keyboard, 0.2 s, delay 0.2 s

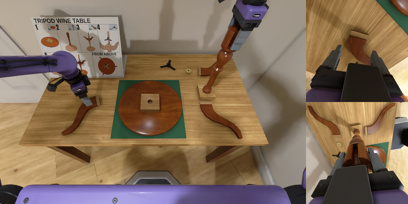R 280 319 455, 0 100 -1, 1 -1 -100, 60. L -314 571 391, 0 100 0, 43 0 -90, 80. Base. Head 0 58. Camera 639, 0 85 53, 100 0 0

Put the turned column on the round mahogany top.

R> a4 r16 s1 q1 j1 x10
